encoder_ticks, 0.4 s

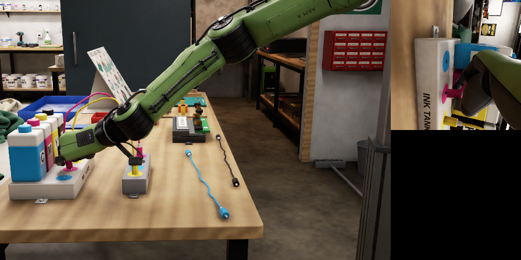R joints -29 64 47 -40 54, 98 -849 60, -61 -54 -58, 65 -76 4, 2, tips 8 39 121, 15 67 126, 7 45 63, -10 44 55. Torso joints 814. Base. Camera 1002 -352 388, -95 -20 -24, -21 98 1
1718,2778,2582,1598,2658,2,8,39,121,15,67,126,7,45,63,-10,44,55,814,0,0,2048

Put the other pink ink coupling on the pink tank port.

1581,2838,2672,1590,2735,0,9,46,118,15,63,126,7,45,63,-10,44,56,814,0,0,2048
